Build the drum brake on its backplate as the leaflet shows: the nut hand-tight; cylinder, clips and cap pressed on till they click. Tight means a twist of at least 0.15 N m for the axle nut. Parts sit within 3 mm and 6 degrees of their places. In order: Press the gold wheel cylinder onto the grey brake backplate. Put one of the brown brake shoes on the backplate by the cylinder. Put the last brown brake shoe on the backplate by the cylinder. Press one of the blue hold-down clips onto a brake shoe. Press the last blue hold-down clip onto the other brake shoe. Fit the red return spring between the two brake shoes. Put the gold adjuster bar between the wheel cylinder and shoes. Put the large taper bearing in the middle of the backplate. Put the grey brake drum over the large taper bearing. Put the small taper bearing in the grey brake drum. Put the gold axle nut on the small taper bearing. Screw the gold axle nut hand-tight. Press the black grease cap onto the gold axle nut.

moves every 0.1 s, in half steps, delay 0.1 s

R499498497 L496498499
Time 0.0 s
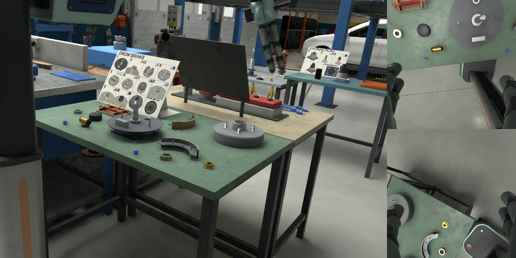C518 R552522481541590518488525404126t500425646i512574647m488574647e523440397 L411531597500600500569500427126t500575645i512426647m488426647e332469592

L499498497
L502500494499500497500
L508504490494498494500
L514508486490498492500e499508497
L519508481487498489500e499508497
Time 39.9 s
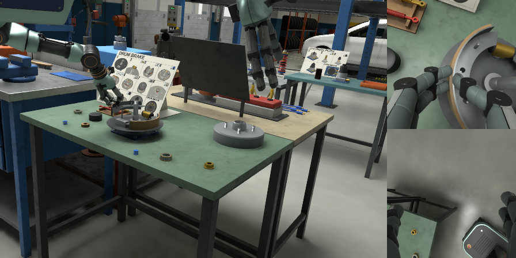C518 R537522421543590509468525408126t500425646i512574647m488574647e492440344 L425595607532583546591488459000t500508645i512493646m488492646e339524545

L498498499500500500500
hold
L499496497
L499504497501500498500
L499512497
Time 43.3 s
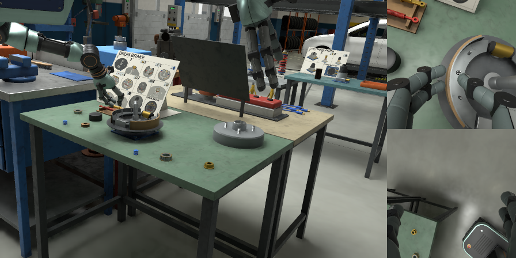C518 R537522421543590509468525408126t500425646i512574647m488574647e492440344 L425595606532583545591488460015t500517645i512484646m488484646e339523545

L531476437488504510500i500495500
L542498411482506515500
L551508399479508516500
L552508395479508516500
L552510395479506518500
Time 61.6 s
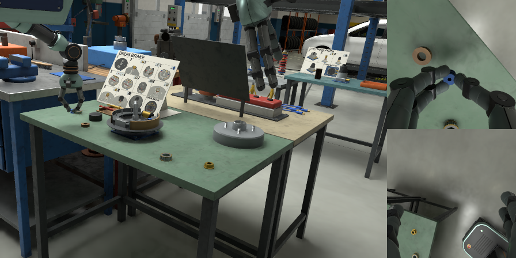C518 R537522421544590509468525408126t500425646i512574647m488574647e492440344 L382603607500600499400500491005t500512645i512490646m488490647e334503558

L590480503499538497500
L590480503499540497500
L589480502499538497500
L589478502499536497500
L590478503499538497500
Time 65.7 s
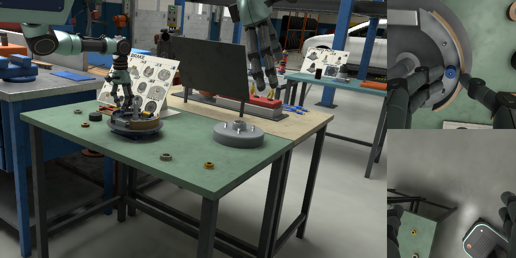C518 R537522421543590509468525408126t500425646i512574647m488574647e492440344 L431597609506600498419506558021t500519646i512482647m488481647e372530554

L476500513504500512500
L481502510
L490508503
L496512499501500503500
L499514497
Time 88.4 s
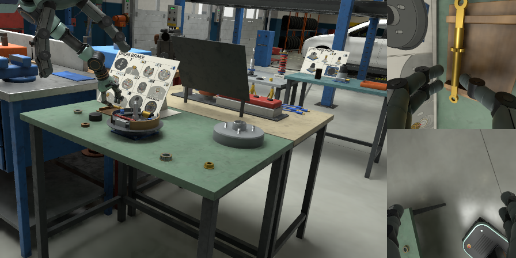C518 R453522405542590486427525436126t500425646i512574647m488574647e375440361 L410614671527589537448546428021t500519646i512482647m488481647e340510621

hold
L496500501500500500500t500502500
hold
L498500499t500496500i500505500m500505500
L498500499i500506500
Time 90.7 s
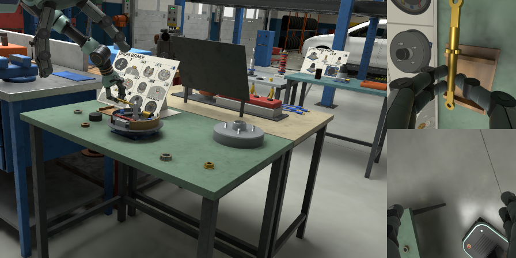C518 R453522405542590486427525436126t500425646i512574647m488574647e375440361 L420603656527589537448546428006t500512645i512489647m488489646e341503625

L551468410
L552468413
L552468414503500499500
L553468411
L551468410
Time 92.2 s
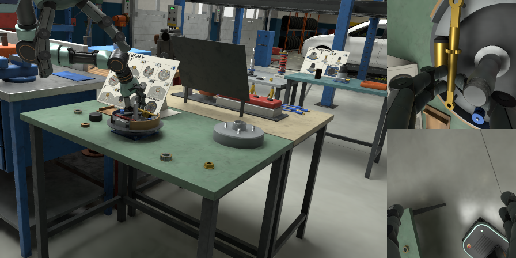C518 R453522405542590486427525436126t500425646i512574647m488574647e375440361 L448600609528588539449548429006t500512645i512489647m488489646e352543586

hold
hold
L497498501
L497500503
hold
hold
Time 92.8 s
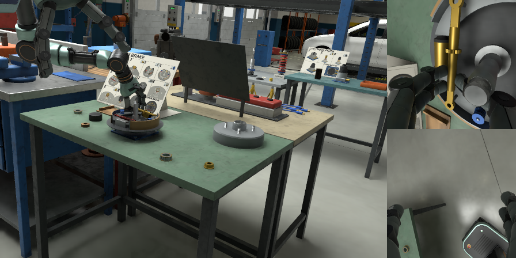C518 R453522405542590486427525436126t500425646i512574647m488574647e375440361 L448600609528588539449548429006t500512645i512489647m488489646e352543587

hold
L498504499497502497500
L497512501494502494500
L497516501
L497516501497502497500
L498510499
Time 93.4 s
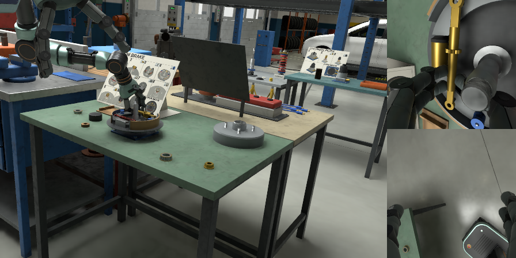C518 R453522405542590486427525436126t500425646i512574647m488574647e375440361 L448603609531588536449548428006t500512645i512489647m488489646e351542588

hold
hold
hold
Lt500493497i500506498m500505498
Lt500499500i500501500m500501500
Lt500502500i500499500m500499500
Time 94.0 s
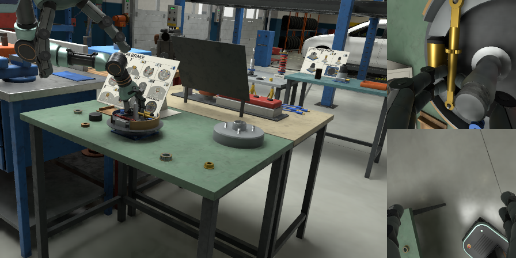C518 R453522405542590486427525436126t500425646i512574647m488574647e375440361 L448604609532588535449548428007t500512645i512488647m488488646e351542588

Lt500503500i500497500m500497500
hold
Li500497500
hold
hold
L497492501
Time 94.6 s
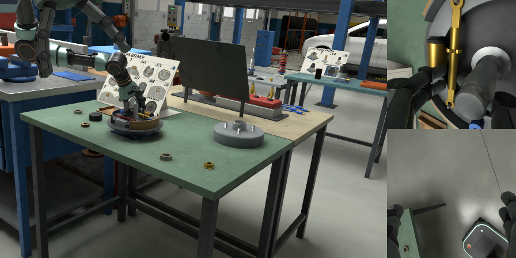C518 R453522405542590486427525436126t500425646i512574647m488574647e375440361 L448604609532588535449548428013t500516645i512485647m488485646e350542588

L497478501i500499500
L497470501i500499500
L498470499m500499500
L498478499t500501500
hold
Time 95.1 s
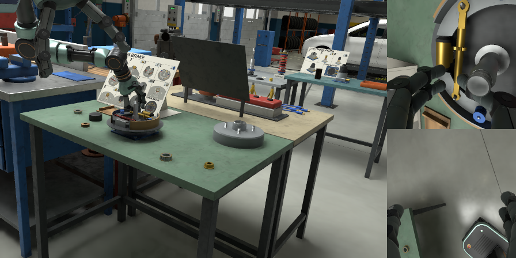C518 R453522405542590486427525436126t500425646i512574647m488574647e375440361 L448599609532588535449548428014t500516645i512484647m488485646e350541590

Lm500499500
Lt500501500
hold
L497480501t500509500i500491499m500492500
L498450499t500517500i500483499m500483500
L504426489499502502500t500517500i500482500m500483500
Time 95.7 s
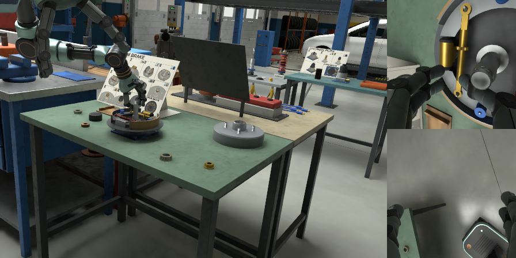C518 R453522405542590486427525436126t500425646i512574647m488574647e375440361 L448595609532588535449548428023t500521645i512481646m488481646e350540591

L515414471498508506500
L528428446496516511500i500494500m500494500
L539464420493522514500i500498500
L554496396486524514500t500504501
L549518399490524517500
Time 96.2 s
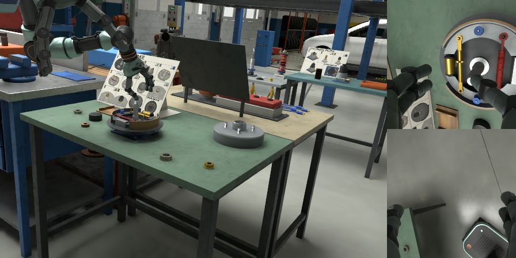C518 R452521406542589486427525436126t500425646i512574647m488574647e375440361 L453580599529591529439542433051t500534645i512466647m488466646e358542588

L548526400492526516500t500501500
L545528404492526516500
L542528407490526516500
L543528409490526516500
L546530406490526516500
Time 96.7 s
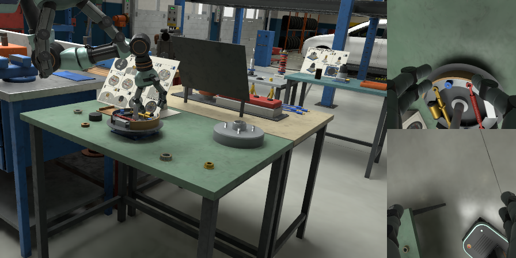C518 R453522405542590486427525436126t500425646i512574647m488574647e375440361 L467588569519597514417523449053t500536645i512466647m488466646e377547561

L548528402490526516500
L546528406490526516500
L546528406490526516500
L541536415490524516500
L533550431492520512500
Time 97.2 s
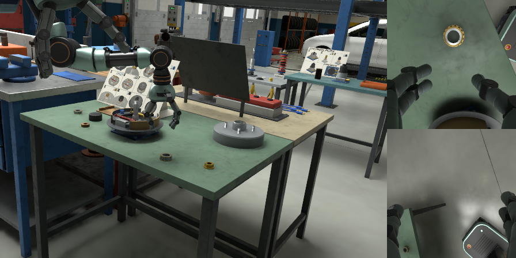C518 R453522405542590486427525436126t500425646i512574647m488574647e375440361 L480596543505600503405506469053t500536645i512466647m488466646e395540545

L520558456495512507500
L507552479497506503500
L499534496
L497514503
L497502503
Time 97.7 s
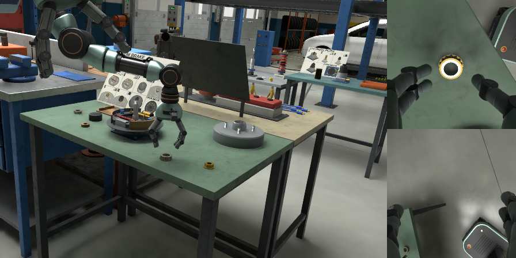C518 R453522405542590486427525436126t500425646i512574647m488574647e375440361 L484608535500600500403500477053t500536645i512466647m488466646e406532542

hold
hold
L499520502
L497542503
L497546503
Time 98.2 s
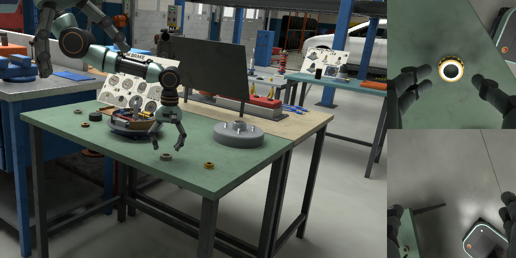C518 R453522405542590486427525436126t500425646i512574647m488574647e375440361 L484612535500600500403500477053t500536645i512466647m488466646e407531542

L497538503
L497520501
hold
hold
hold
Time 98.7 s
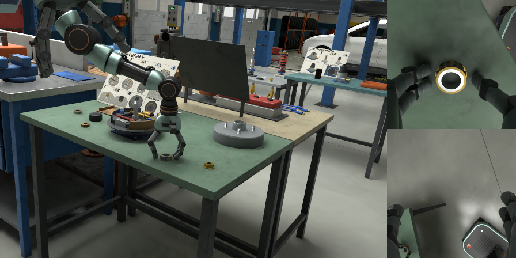C518 R453522405542590486427525436126t500425646i512574647m488574647e375440361 L484619535500600500403500477053t500536645i512466647m488466646e411528543

Lt500495500i500505500m500505500
hold
Li500505500
Lt500495500i500505500m500505500
Lt500495500i500505500m500505500
Lt500495500i500505500m500505500
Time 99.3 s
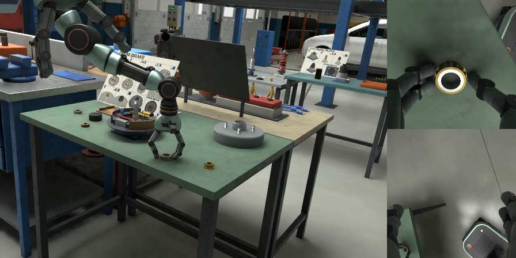C518 R453522405542590486427525436126t500425646i512574647m488574647e375440361 L484619535500600500403500477043t500531645i512471647m488471647e411528543

Lt500495500i500505500m500505500
Lt500501500i500505500m500499500
Lt500497499i500502499m500502499
Lt500491497i500506498m500507498
Lt500486496i500508497m500510497
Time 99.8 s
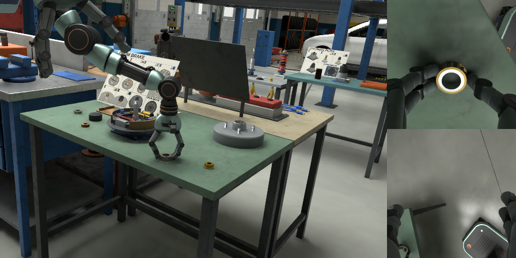C518 R453522405542590486427525436126t500425646i512574647m488574647e375440361 L484619535500600500403500477036t500527645i512475646m488474646e411528543

Lt500490497i500507498m500507498
Lt500489497i500508498m500508498
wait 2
L496468505
L494436511500502500500
L485414524500508500500
L473412541500514500500t500488497i500509498m500510498
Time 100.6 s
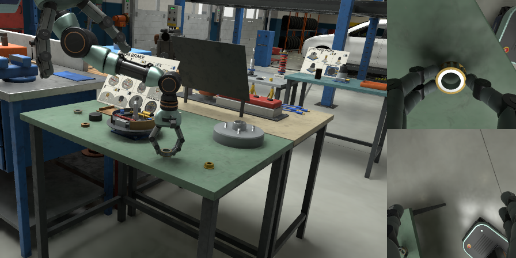C518 R453522405542590486427525436126t500425646i512574647m488574647e375440361 L484612536500600500403500477034t500526645i512476646m488475646e407532543

L460426564500518500500t500486496i500510498m500511498
L452444581500522500500t500484495i500511497m500512497
L449460590499526502500i500512497
L446466593499528502500t500484495i500513496m500513496
L446470593500528500500
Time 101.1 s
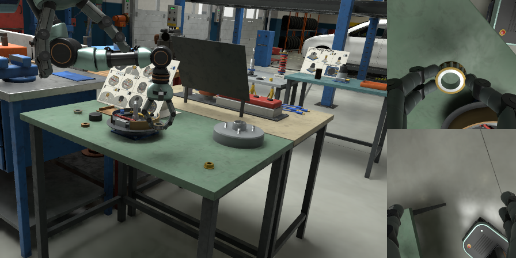C518 R453522405542590486427525436126t500425646i512574647m488574647e375440361 L474595552501600500400501495033t500526645i512476646m488474647e393541552

L446468593502528501500
L446468591501526503500
L444468591499526502500
L444468592500528500500
L446468591500528500500
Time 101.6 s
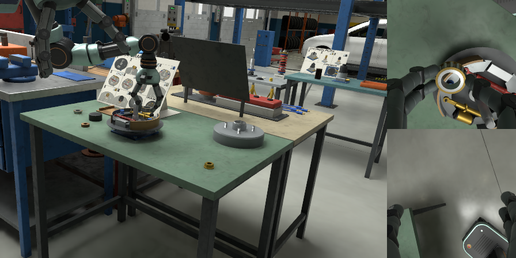C518 R453522405542590486427525436126t500425646i512574647m488574647e375440361 L461588574500600500401500517033t500526645i512476646m488475646e381544574

L451472582500524500500
L457476572500520500500
L470494549499514502500
L484510526499508502500
L492510510
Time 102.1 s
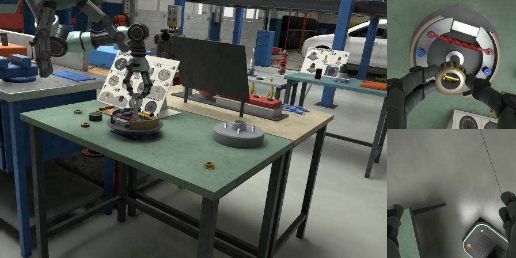C518 R453522405542590486427525436126t500425646i512574647m488574647e375440361 L448581596501600500408501539033t500526645i512476646m488475646e369536597

L497502501
hold
hold
L496512501501500498500
L496528501501500496500
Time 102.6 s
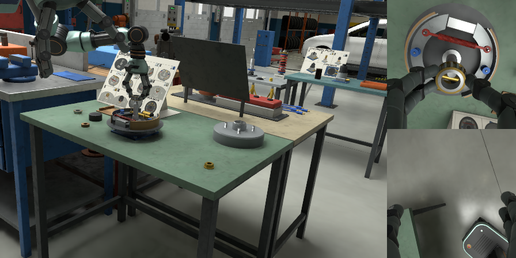C518 R453522405542590486427525436126t500425646i512574647m488574647e375440361 L448583597500600500409500541033t500526645i512476646m488475646e369535598

L496544499
L498554499
L500554500
L498546499
L497534501503500499500
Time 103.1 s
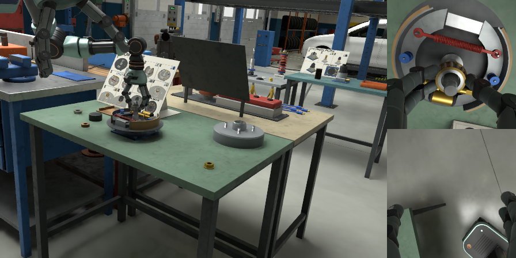C518 R453522405542590486427525436126t500425646i512574647m488574647e375440361 L447595597501600500409501541033t500526645i512476646m488475646e367539594

L498528499
L497526501
L498524499
L498516499
hold
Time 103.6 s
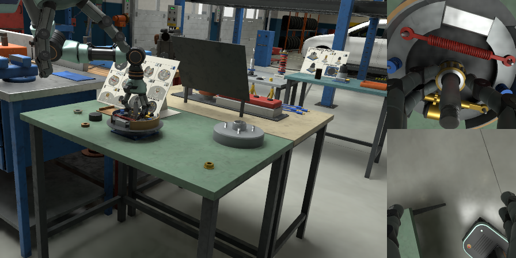C518 R453522405542590486427525436126t500425646i512574647m488574647e375440361 L447603597501600501409501541033t500526645i512476646m488475646e367540590

hold
Lt500488497i500509498m500510498
Lt500496499i500503499m500503499
Lt500501500i500499500m500499500
Lt500502500i500498500m500498500
